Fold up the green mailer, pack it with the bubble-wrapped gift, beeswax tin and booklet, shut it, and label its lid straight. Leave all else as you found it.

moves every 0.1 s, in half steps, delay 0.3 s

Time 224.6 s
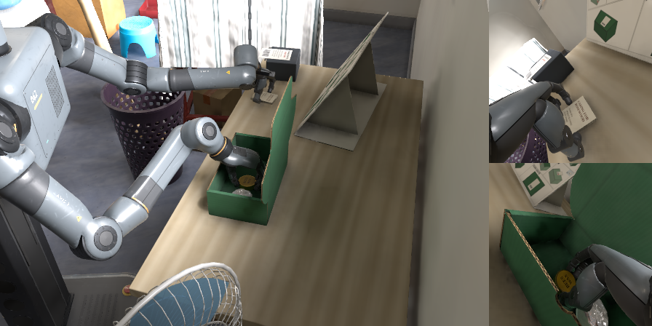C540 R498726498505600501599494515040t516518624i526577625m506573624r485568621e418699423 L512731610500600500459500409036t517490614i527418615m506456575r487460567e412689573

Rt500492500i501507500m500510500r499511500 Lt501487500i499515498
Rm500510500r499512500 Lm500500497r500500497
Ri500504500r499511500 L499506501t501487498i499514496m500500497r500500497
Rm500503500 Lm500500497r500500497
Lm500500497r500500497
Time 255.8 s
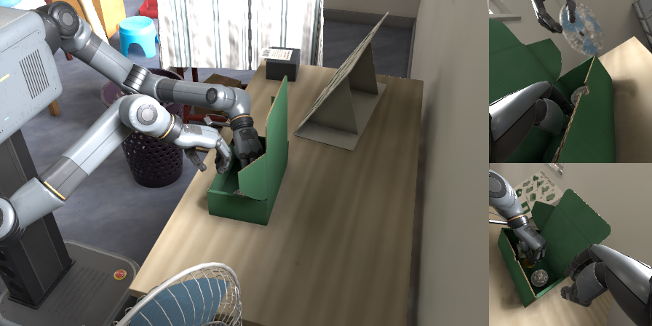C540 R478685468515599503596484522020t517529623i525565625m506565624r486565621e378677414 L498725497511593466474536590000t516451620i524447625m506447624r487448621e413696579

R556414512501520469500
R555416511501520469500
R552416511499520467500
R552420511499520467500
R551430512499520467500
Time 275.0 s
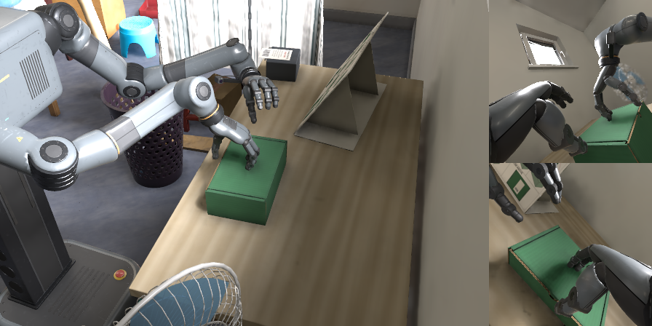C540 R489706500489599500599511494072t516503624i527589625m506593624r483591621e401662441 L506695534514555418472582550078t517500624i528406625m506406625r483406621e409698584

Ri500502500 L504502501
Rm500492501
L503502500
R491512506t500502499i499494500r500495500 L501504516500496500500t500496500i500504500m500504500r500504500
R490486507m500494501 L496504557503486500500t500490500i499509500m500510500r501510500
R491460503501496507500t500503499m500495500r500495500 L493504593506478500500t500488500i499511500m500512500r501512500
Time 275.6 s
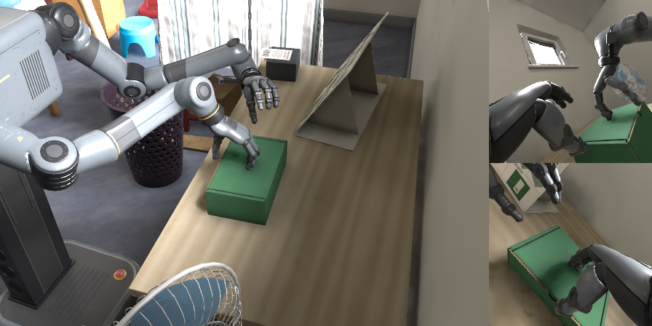C540 R489706500489599500599511494073t516503624i528591624m506592624r483591621e401662441 L506695534514555418472582550078t517500624i528406625m506406625r483406621e409698583

R499440499503488500500t500505500i499494500m500495500r500495500 L488502603506474500500t500489500i499511500m500512500r501512500
R504448490504480496500t500506500i499494500r500495500 L487500602506474500500t500489500i499511500m500512500r501512500
R516472482504472493500t500506500m500495500r500495500 L488502600506476500500t500490500i499512500m500512500r501512500
R524492476503466492500t500505500i500495500m500495500r500495500 L490504599506476500500t500491500i500505500m500505500r500505500
R527498471504464490500t500505500i500495500m500495500r500495500 L493506599504474499500t500498500i499506500m500504500r500504500
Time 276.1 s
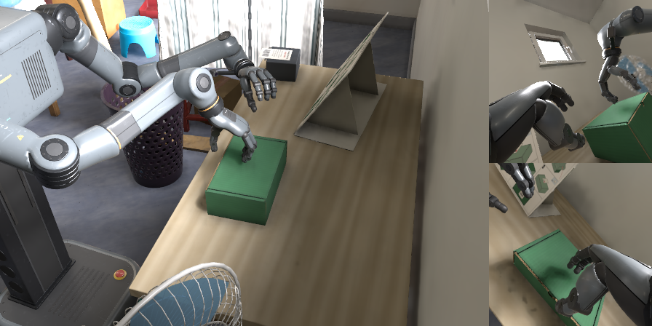C540 R488699501486599501599514499062t516506623i527585624m506585625r484585621e402660440 L506696552526557422465580548055t517489624i527418625m506418625r484418621e401700590

R520498469506464492500t500505500i500495500m500495500r500495500 L491504600504474499500t500497500i500503500m500502500
R509498461506466492500t500505500i500495500m500495500r500495500 L488502600506476500500t500500499i500502500m500501500
R502498453504466490500t500504500i500495500m500495500r500495500e482498456 L487500599506476500500t500492499i500505499m500503499
R498498446504464490500t500504500i500496500m500495500r500495500 L489502597506474500500t499500500i500501500m500501500
R492498440506464492500t500504500i500496500m500495500r500495500 L490504599506474500500t500495499i500503499m500502499e476492524
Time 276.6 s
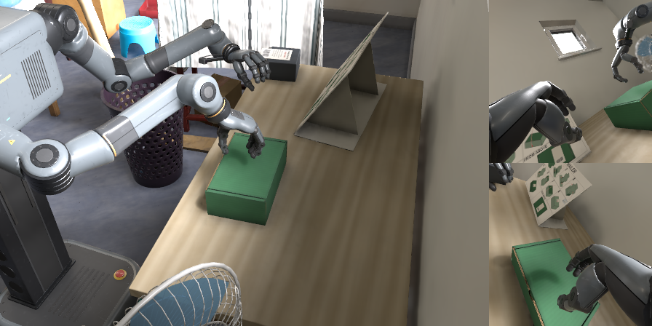C540 R494695494493600502595506530046t517514623i526577624m506577625r485577621e400659434 L504697580544561434454579541034t517480624i526429625m506429625r485429621e391700597

R484498435506464492500t500504500i500496500m500495500r500495500 L490502599506474500500t500501500i500498500m500499500
R480496430504464490500t500504500i500496500m500495500r500495500 L490502599506474500500
R476496426504464490500t500504500i500496500m500495500r500495500 L490502599506474500500t500502501
R474498425506464492500t500504500i500496500m500495500r500495500 L490502599506474500500
R476498423504464493500t500504500i500496500m500495500r500495500 L490502599506476500500
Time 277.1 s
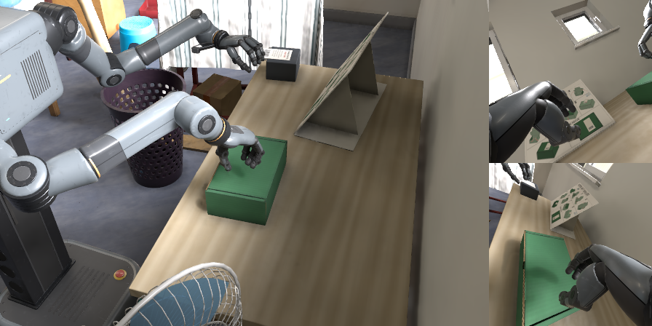C540 R493694479501600506580495560033t517520623i526570624m506569625r485570621e394659421 L502698608558564449445576533027t517475623i525432624m506431624r485429621e385699603

R481498437503470494500t500504500i500496500m500495500r500495500 L490502599506476500500
R491498467501484496500t500504500i500496500m500495500r500495500 L491502597506474500500
Rt500504500i500496500m500495500r500495500 L491504597506474500500
Rt500504500i500496500m500495500r500495500 L490504599506474500500
Rt500504500i500496500m500495500r500495500 L493502582506478500500
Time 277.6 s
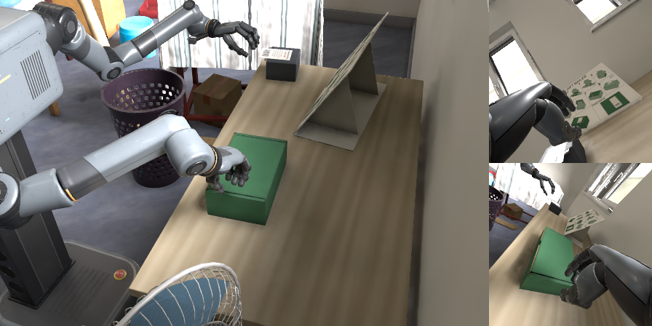C540 R487693461507599511558487581022t517525623i525565624m506562625r486563621e386661412 L500698634567566466439575524030t517477624i526430624m506430624r485429621e383695608

Rt500504500i500495500m500494500r500495500 L496500542503488500500
Rt500504500i500495500r500495500 L498500510
Rt500505500i500495500
Rt500505500i500495500
Rt500505500i500496500 L500500500
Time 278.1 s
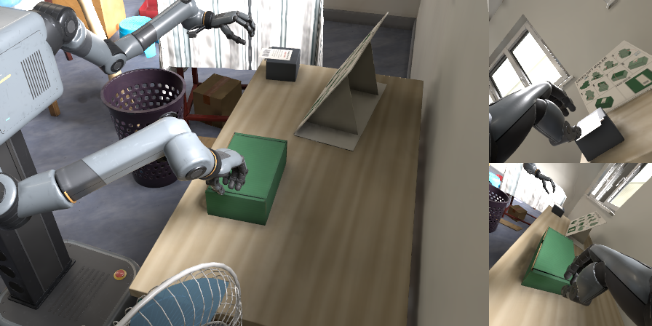C540 R486693459508599512554486583008t517531623i525558625m506554625r487555621e386661411 L498699659573567484435574514030t517477624i526430624m506430624r485429621e385692612

Rt500505500 L500502500
Rt500505500 L504522499499500490500
Rt500505500 L507548496496498479500
Rt501505498i500496498m500498499 L514560495495498474500
Rt502514494i499490496m500496497 L521556493496500476500
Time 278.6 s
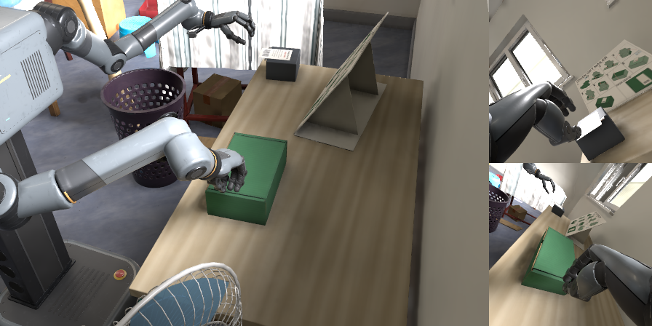C540 R486693458508599512554486583000t517538623i524552625m506551625r487551621e386661411 L498699659573567485434574514030t517477624i526430624m506430624r485429621e385692612

Rt501510496i499493497m500497498 L528536492497500483500
Rt500503499i500497499m500499500 L533516491
L536504491
L537500492
Rt501503499 L524500496
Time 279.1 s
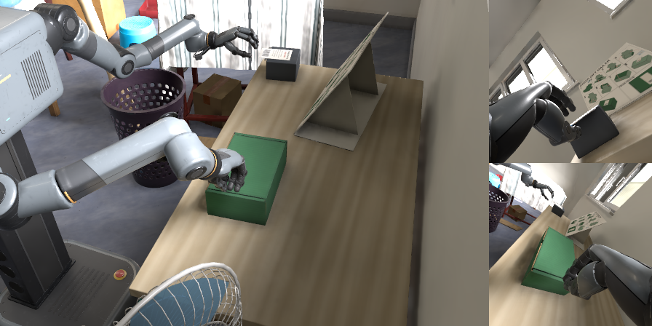C540 R486693458508599512554486583000t517542623i524551624m506550624r487551621e386661411 L502711658584551483450586510030t517477624i526430624m506430624r485429621e395693606

Rt501502499i500498499
L500500500
hold
hold
hold
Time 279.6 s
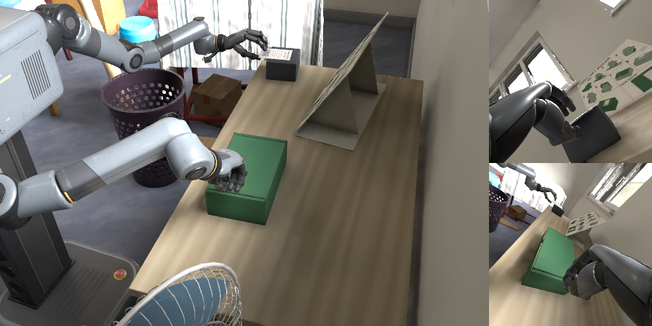C540 R486693458508599512554486583000t516540623i524551625m506550625r487551621e386661411 L510712656585550483451587510030t517477624i526430624m506430624r485429621e401689607

Rt501503500
L496498499
hold
hold
L500498500
hold
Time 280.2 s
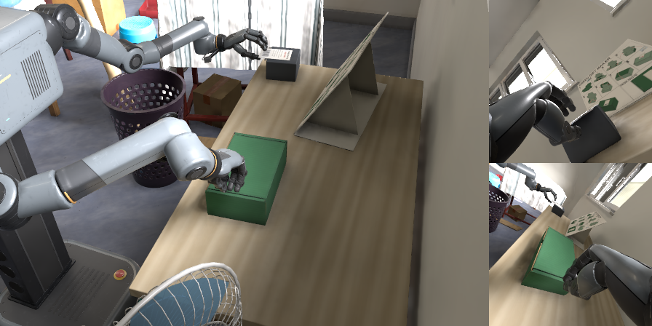C540 R486693458508599512554486583000t517540623i524552624m506550624r487551621e386661411 L510712656585550483451586510030t517477624i526430624m506430624r485429621e401689607

Lt500495500i500503500m500503500r500504500
Lt500494500i500504500m500504500r500505500
Li500504500m500504500r500505500
Lt500495500i500504500m500505500r500505500
Lt500496500i500504500m500504500r500505500
Lt500496500i500504500m500505500r500505500
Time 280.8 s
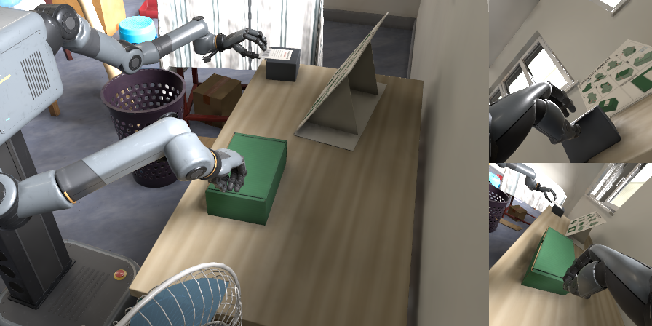C540 R486693458508599512554486583000t517540624i524552624m506550624r487551621e386661411 L510712656585550483451586510023t517472624i525433624m506433624r486433621e400689606

Lt500495500i500504500m500505500r500505500
Lt500495500i500504500m500505500r500505500
Lt500495500i500505500m500505500r500506500
Lt500495500i500505500m500505500r501506500
Lt500495500i500505500m500505500r501506500
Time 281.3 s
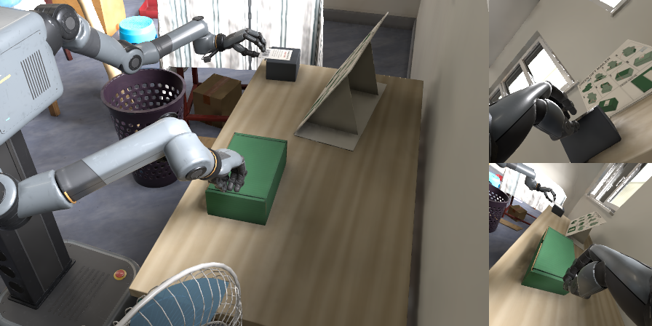C540 R486693458508599512554486583000t517540624i524552624m506550624r487551621e386661411 L510712656585550483451586510010t517466624i525439625m506440624r486440621e400689606

Lt500495500i500505500m500505500
Lt500499500i500505500m500501500r500501499
Lt501491497i500503499m500502499r500503499
Lt502481492i499507496m500504497r500504498
Lt503472487i499512494m500507496
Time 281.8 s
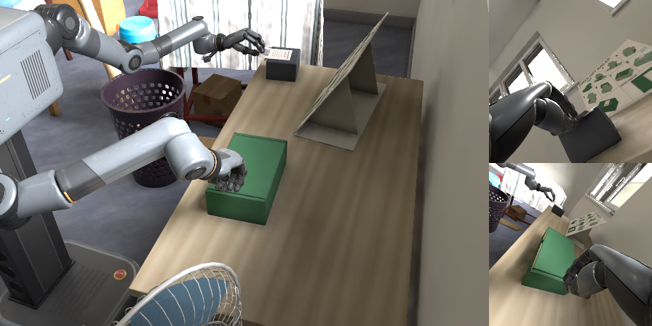C540 R486693458508599512554486583000t517540624i524552624m506550624r487551621e386661411 L510712656585550483451587510000t517462624i524445625m506445625r487447622e400689606

Lt503474488i499513494r500504498
L499498501m500508496
L499484501i499513494
L496466501
L491444503
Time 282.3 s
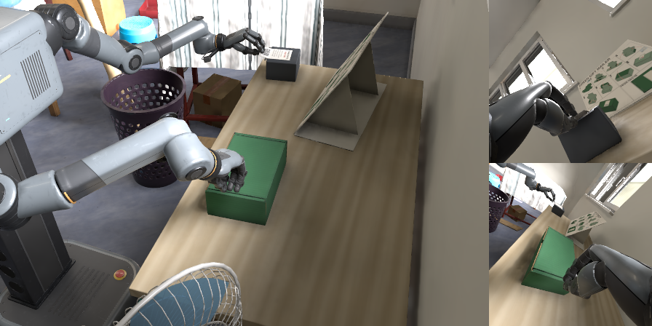C540 R486693458508599512554486583000t517540624i524552624m506550624r487551621e386661411 L510711656585550483451587510000t516458623i524446624m506446624r487447621e401689606

L491428503t504478490i499514494m500508496e473508507
L493418501e473504512
L494412497
L497410486501502501500
L501414469501504504500
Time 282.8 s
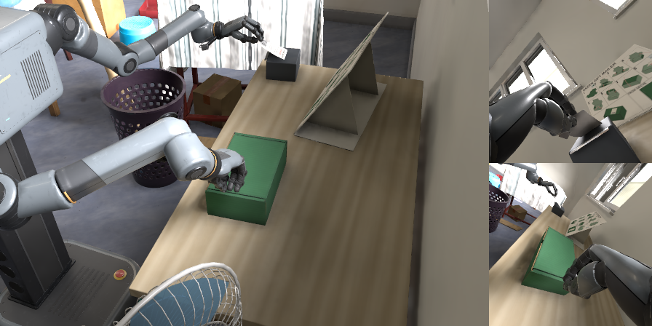C540 R486693458508599512554486583000t517540624i524552624m506550624r487551621e386661411 L508698657585550483451586510000t516457623i524446624m506446624r487451620e396692607

L508424445501506507500
L517432425504510510500
L523438417505510511500
L523440414505510511500
L523442411503512511500
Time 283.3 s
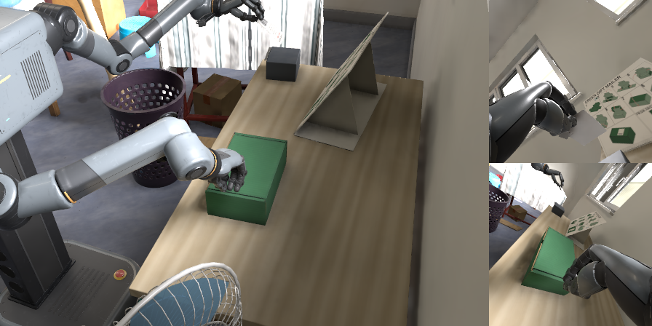C540 R486693458508599512554486583000t517540624i524552624m506550624r487551621e386661411 L509676647581555481447584513000t516457623i524446624m506446624r487451619e390691610

L523442411503512511500
L520442411504510510500
L518442410505510511500
L517444411504512513500
L516444410503512511500
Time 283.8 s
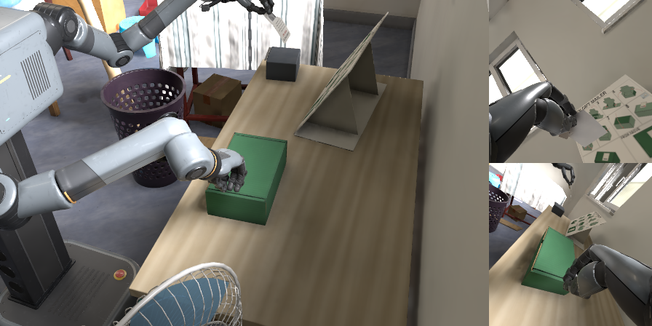C540 R486693458508599512554486583000t517540624i524552624m506550624r487551621e386661411 L515660623572565476439576523000t516457623i524446624m506446624r487451619e391687614

L513444410501512510500
L509446408500514511500t505479491m500509496
L503450408500514511500
L487460412498512507500e518474505
L460490427497508500500
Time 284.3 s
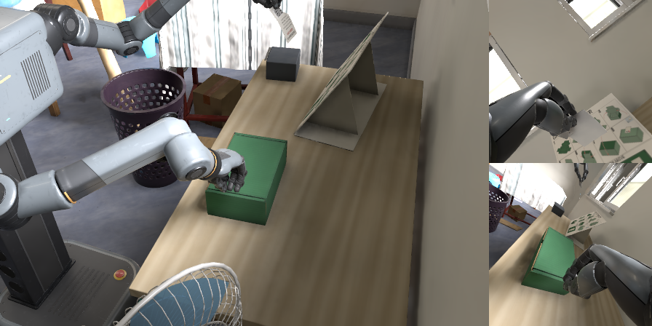C540 R486693458508599512554486583000t517540624i524552624m506550624r487551621e386661411 L519645597562573470434568532000t516457623i524446624m506446624r487451619e400678617

L447520440500500494500
L461536443510488490500
L486538433519478490500
L507528412520476495500
L519516398518478496500
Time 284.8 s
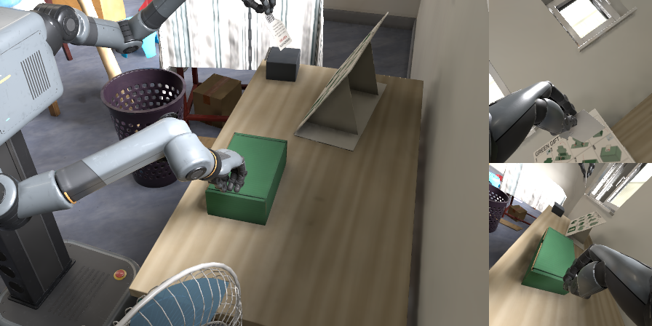C540 R486693458508599512554486583000t517540624i524552624m506550624r487551621e386661411 L512641578557575467434566536000t517457623i524446624m506446625r487451619e401677617

L520512394518480496500
L516512393513484496500
L509516394509488494500
L500522397506492494500
L492530399502494493500m500510495
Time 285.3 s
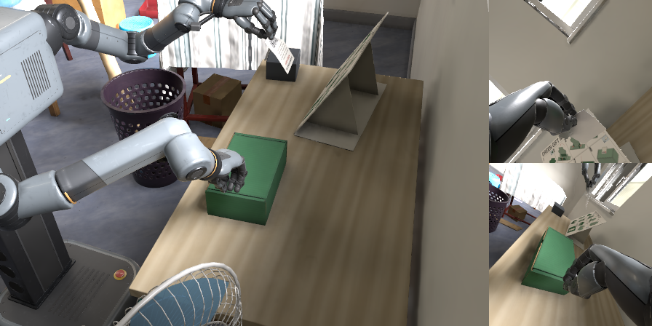C540 R486693458508599512554486583000t517540624i524552624m506550624r487551621e386661411 L513648552566575494431564533000t517457623i524446624m506446625r487451619e407682609

L486538402496496490500
L477546408492500489500
L467552415487502487500
L460560422485504484500
L456564426483506483500
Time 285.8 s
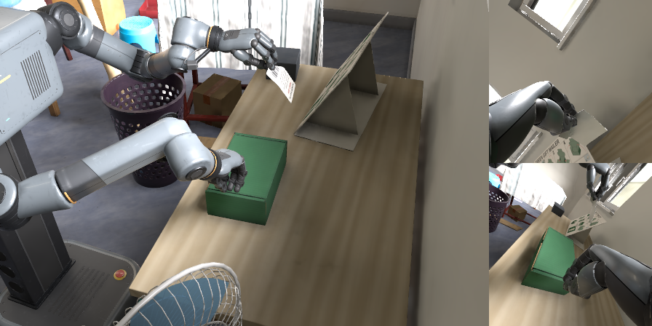C540 R486693458508599512554486583000t517540624i524552624m506550624r487551621e386661411 L511656524572570499434569529000t517457623i524446624m506446625r487451619e416689591

L453568431483506483500e434548469
L452568436482506481500e430542473
L449570438479508481500e427536476
L453564445482508484500
L474536470490506490500
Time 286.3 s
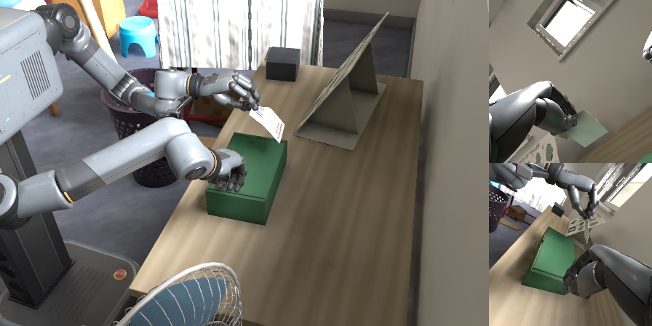C540 R486693458508599512554486583000t517540624i524552624m506550624r487551621e386661411 L500672502581557486446582519000t517457623i524446624m506446625r487451619e402703580

L494510491
L501500501
hold
R501502504 L500504500
R512508516499498501500 L500522497
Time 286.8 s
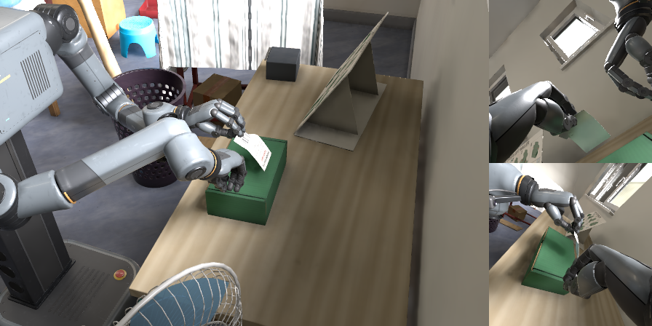C540 R486693458508599512554486583000t517540624i524552624m506550624r487551621e386661411 L492682493585547477455588512000t517457623i524446624m506446625r487451619e390709576

R525512529 L502538493
R531514534497498503500 L502544493
R529512533496498501500 L497544494
R526512533497498500500 L490540498
R526512533497496500500 L484536501501500501500
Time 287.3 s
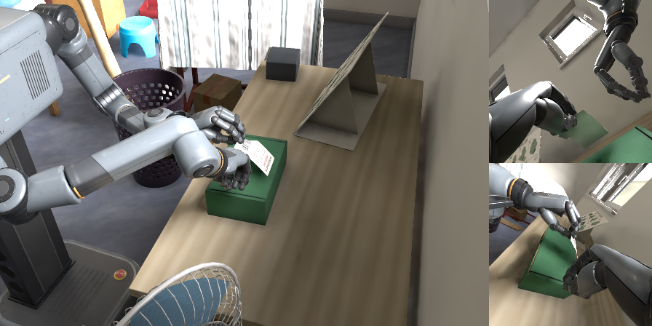C540 R489695462507599511553487583000t517540624i524552624m506550624r487551621e389660415 L492687492585547477455588512000t517457623i524446624m506446625r487451619e390709576

R526512533 L482534501501500504500
R528514534499498501500 L480534503501500507500
R529514533499498501500t500503499 L482536504503500509500
R524510530497498500500 L484530504503500509500
R512506516 L491516503
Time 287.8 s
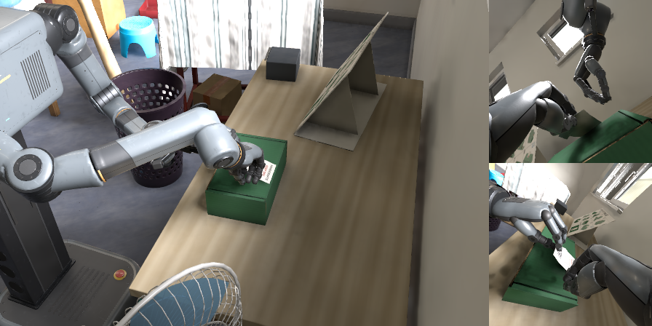C540 R497698471505599509551490585000t517540624i524552624m506550624r487551621e398658427 L489698491585548477454588513000t517457623i524446624m506446625r487451619e387709578

L497504500
R499498499500500500500i500497499
hold
R503502509
R509506533
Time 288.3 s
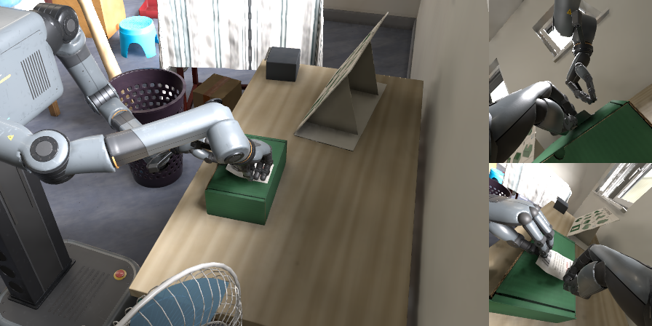C540 R502701476504600507550491586000t517541623i524552624m506550625r487551621e403654437 L486704492582553478449585514000t517457623i524446624m506446624r487450620e383710578

R515508555
R516512562 Lt505480491m500510494r500503499
R515516553
R507524530
R501530510
